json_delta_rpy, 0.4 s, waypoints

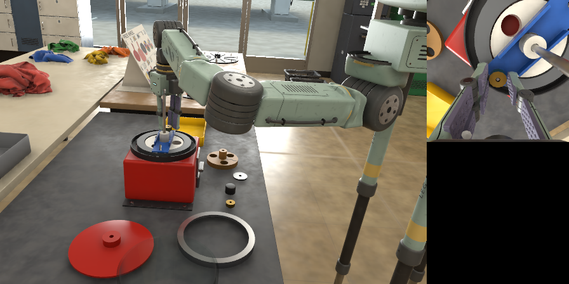R 712 -144 173, 0 0 -100, 73 68 0, 26. Base. Camera 568 794 554, 1 -91 -42, -100 -4 6

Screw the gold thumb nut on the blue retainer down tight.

{"arm": {"position": {"x": -0.5, "y": 0.2, "z": 13.1}, "rotation": {"roll": 0.1, "pitch": -0.2, "yaw": 0.4}, "grip": 0.27}}
